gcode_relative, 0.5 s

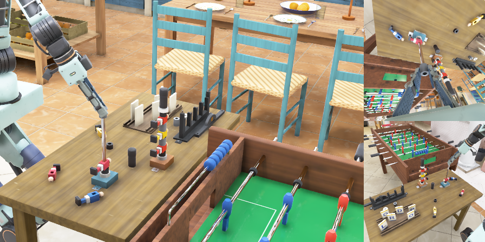R 536 -153 266, 43 26 -86, -51 86 1, 23. Base. Camera 1251 -1414 931, -30 85 -44, 93 36 4

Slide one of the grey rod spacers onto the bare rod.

G91 G1 X0.2 Y0.6 Z-101.8 A0.0 B0.0 C0.0 S0.2
